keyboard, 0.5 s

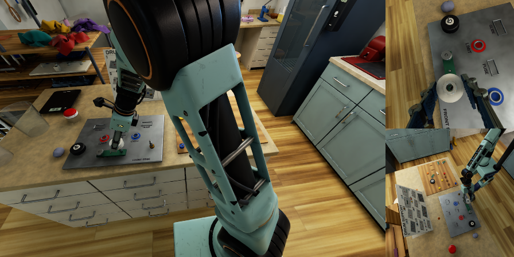R -311 501 378, -46 88 -6, -13 0 99, 50. Base. Camera 611, 0 74 67, 100 0 0

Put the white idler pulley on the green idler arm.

> f10 x6
